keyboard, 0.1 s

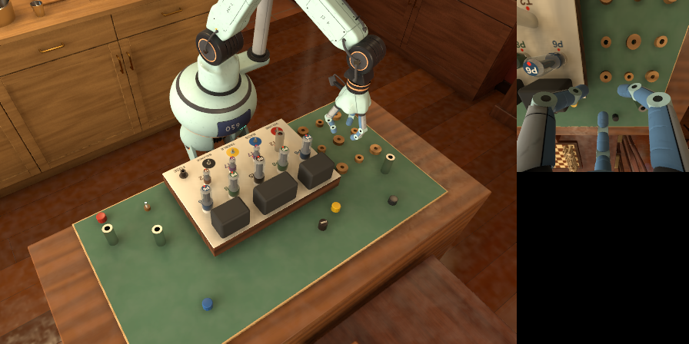R 275 818 854, -1 100 0, 100 1 7, 50, tips 0 -32 146, 29 17 147, -28 17 147. Base. Camera 999, 2 77 64, 100 -3 0

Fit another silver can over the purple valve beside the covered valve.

> d23 f8 s2
